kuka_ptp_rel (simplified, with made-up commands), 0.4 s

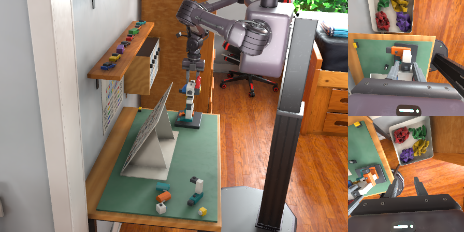R joints 115 58 -128 106 -71 8 -47, 457 -311 250, 0 0 -100, 5 -100 0, 44. L joints 103 -13 -116 84 -62 15 108, 396 -124 209, 0 0 -100, -98 -18 0, 36. Torso joints 760. Base. Camera -101 1712 954, 27 -85 -45, -94 -32 4

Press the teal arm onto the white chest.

L: PTP_REL {A1 0.42, A2 0.29, A3 0.40, A4 0.39, A5 -0.32, A6 0.21, A7 0.05}
